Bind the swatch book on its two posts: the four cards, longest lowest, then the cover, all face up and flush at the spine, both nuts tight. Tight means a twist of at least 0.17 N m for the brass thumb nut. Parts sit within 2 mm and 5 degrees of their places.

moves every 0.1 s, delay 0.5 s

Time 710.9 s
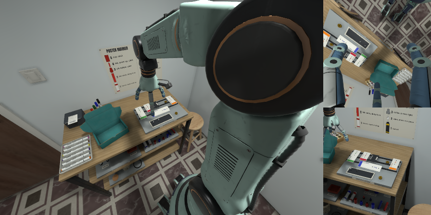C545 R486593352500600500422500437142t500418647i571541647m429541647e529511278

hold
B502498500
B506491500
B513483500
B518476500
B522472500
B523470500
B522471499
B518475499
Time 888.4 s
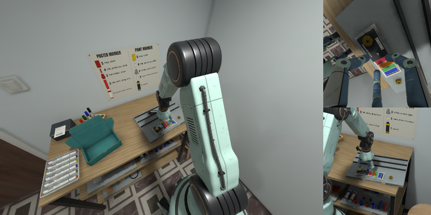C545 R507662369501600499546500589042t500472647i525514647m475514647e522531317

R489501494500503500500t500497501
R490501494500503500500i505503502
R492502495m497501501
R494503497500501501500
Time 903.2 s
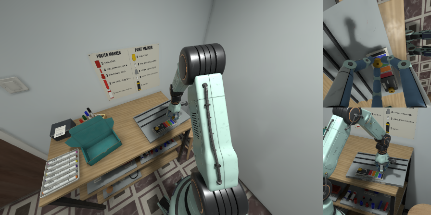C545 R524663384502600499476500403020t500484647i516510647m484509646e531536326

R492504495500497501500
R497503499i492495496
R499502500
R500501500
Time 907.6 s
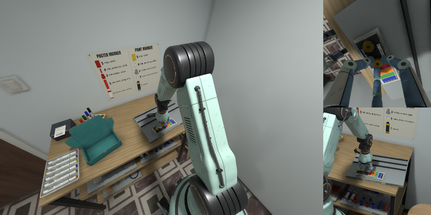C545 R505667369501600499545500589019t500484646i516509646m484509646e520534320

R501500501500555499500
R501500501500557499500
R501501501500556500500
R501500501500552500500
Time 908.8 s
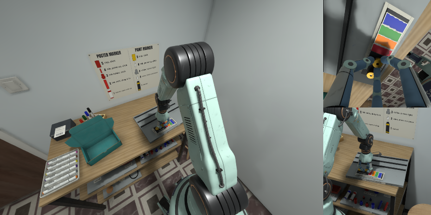C545 R505667370500600499548499412019t500484646i516509646m484509646e520534321

R500499500500496500500t500497500i503501500m497501500
R500498500500493500500t500496500i503502500m497502500
R500497500500474500500
R500496500500452500500t500497500m500501500
R500497499500442500500
R500499499500441500500
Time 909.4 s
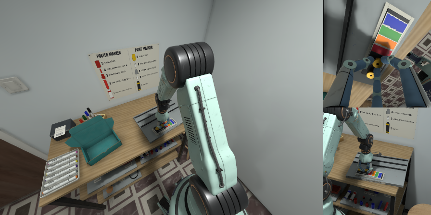C545 R505667370500600499550499413022t500483647i517510647m483510646e520534321

R500500499499441500500
R500500499499440500500
R500500500500441501500
R500500500500441501500
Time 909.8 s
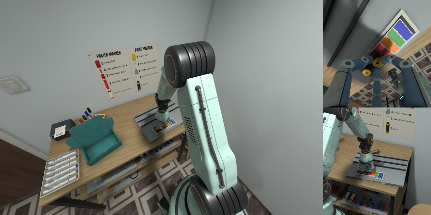C545 R505666370501600499579499438029t500479647i519511647m480511646e521534320

R500500500500441500500
R500500500499440500500
R500500500499440500500
R500500500500441500500
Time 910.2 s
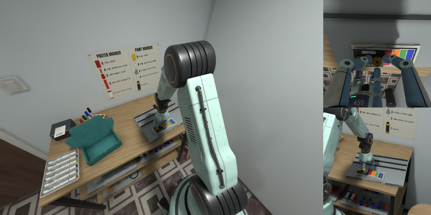C545 R505666369501600499597499522029t500478647i520511647m481511646e521533319

R500500500500441500500
R500500500500441500500
R500501500499441500500
R500500500499440500500
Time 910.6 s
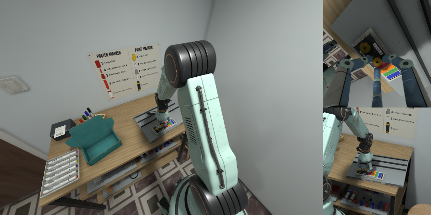C545 R505665369501600499543501590029t500478647i520511647m481511646e521533319

R500500500500441500500
R500500500500442501500
R500500500499442500500
R500500500500440500500
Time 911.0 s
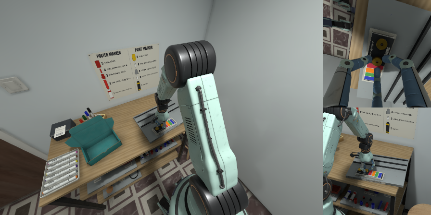C545 R505665370501600499458501591029t500478647i520511647m481511646e521533319

R500500500500440500500
R500500500500440500500
R500500500500441500500
R500500500499440500500
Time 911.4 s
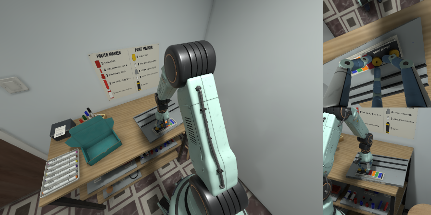C545 R505666369500600499403501525029t500478647i520511647m481511646e521533319

R500501500499441500500
R500502500500444500500
R500503500500465501500
R500504500500486500500
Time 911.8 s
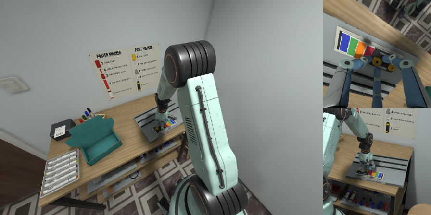C545 R505666370501600499420500440029t500478647i520511647m481511646e521533319

R500503500500497500500
hold
hold
R500500500500501500500t500504500i497498500m503498500
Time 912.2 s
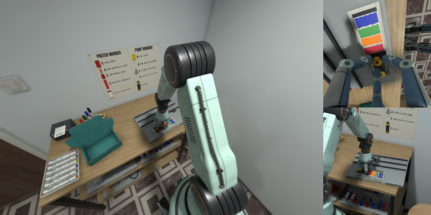C545 R505666370501600499494499400029t500478647i520511647m481511646e521534320

R500500500500502500500t500504499i495497498m504498499
R500500500500502500500t500503500i497498500m503498500
R500500500500504500500t500503499i497498499m503498499
R500500500500511500500t500506497i493496497m506496497
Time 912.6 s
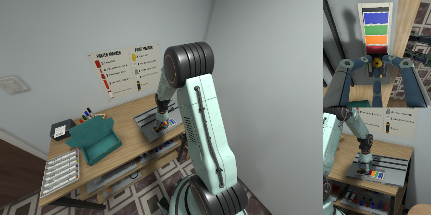C545 R505667369501600499507499400029t500478647i520511647m481511646e520534320

R500500500500521500500t500505498i494497497m504497498
R500500500500537500500t500506498i493497497m505497498
R500500500501551499500i493496497
R500500500501556499500t500507497i492496496m506496497
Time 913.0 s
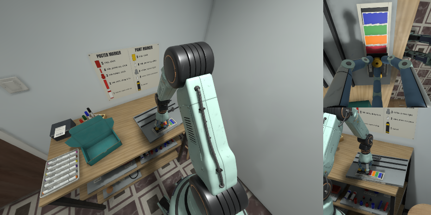C545 R505667369501600499505499400023t500480647i517510646m484510646e520534320

R500499500500557500500
R500499500500558500500t500506498i492496497
R500500500500558500500t500505498i493497497m505496498
R500500500500558500500m504496498
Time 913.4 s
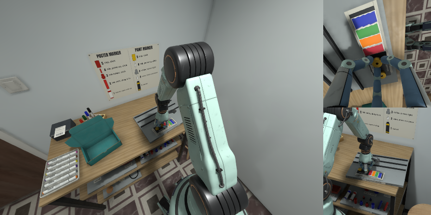C545 R505667369500600499472499404021t500482646i516509646m485509646e520534320

R500500500500558500500t500504499i495498498m503497499
R500500500500558500500t500503499i496498499m502498499
R500500500500557500500i497499499m501498499
R500500500500559499500t500502499m501499499
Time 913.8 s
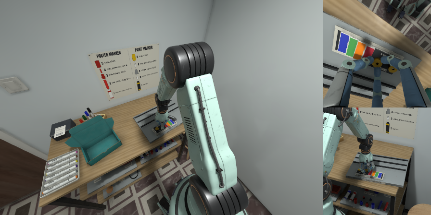C545 R505667370501600499409500459020t500482646i516509646m485509646e520534320

R500500500500558499500i498499499m500499500
R500500500501558500500t500501499i498500499
R500500500501558500500
R500500500500558500500
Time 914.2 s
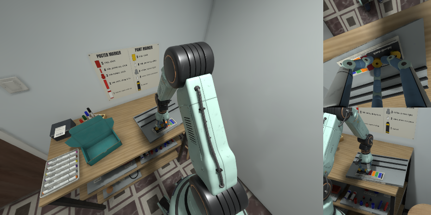C545 R505667370500600499409501542021t500482647i516509646m484509646e520534321

R500500500500557500500t500504499i495498498m504497498
R500500500500558500500t500506498i492497497m507495497
R500500500500558500500m507495496
R500500500500558499500i493497497m506496497
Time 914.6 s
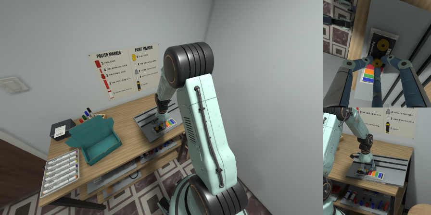C545 R505667370501600499474501597022t500481647i516509646m484510646e520534320

R500500500501558499500t500503498i495498498m504497498
R500500500501557500500t500502499i496499499m502498499
R500500500500558500500i497500499
R500500500500558500500t500504499i495498498m505497498
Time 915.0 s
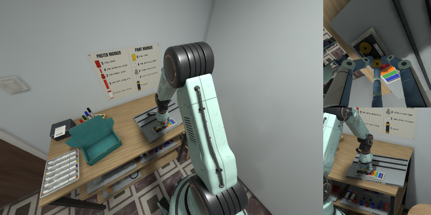C545 R505667369500600499557501582021t500482646i516509646m484509646e520534321

R500500500500558499500i494498497m505496497
R500500500500558499500
R500500500501554500500i495499498m503497498
R500500500501533500500t500503499i496499499m503498499
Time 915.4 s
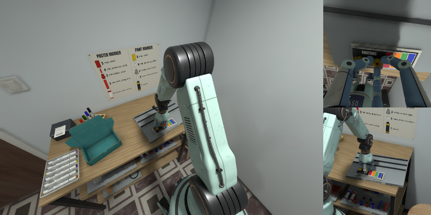C545 R505667370501600499600499510021t500482646i516509646m484509646e520534320

R500500499500512500500t500502499m503498499
Rm503498499
Ri497499499m502498499
R500500500t500501499i498500499m501499499
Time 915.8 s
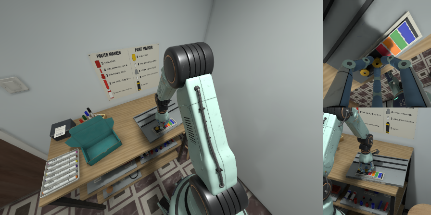C545 R505667370501600498571498430021t500482647i516509646m484509646e520535321

R500500500500498500500t500501500i499500500m501500500
R500500500500497500500t500499500i501501500m499501500
R500499500500497500500t500497500i503502500m497502500
R500497500500493500500
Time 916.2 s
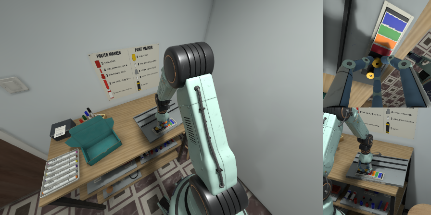C545 R505667369500600499547499412021t500482647i516510646m484510646e520534320

R500496500500473500500t500497500m499501500
R500496500500452500500
R500498500500443500500
R500499500499441500500m499500500
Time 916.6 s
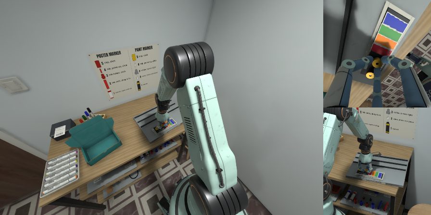C545 R505667370501600499550499413024t500481647i517510647m483510646e520534320

R500500500499440500500
R500500500500440500500
R500500500500440501500
R500500500499441501500
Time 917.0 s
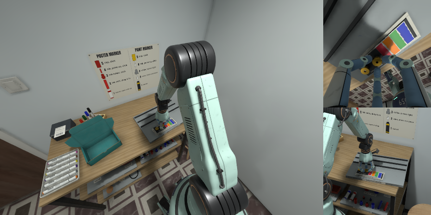C545 R505666370501600499585499447029t500477647i519512647m481511646e521534320

R500500500499440500500
R500500500500441500500
R500500500500441500500
R500500500500441500500
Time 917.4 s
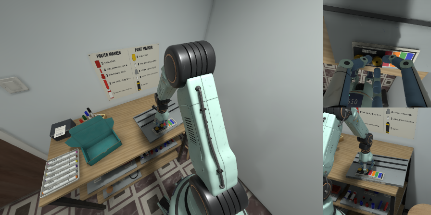C545 R505666369501600499594499533030t500477647i519512647m480511646e521533319

R500500500499440500500
R500500500499440500500
R500500500499441501500
R500500500500440501500
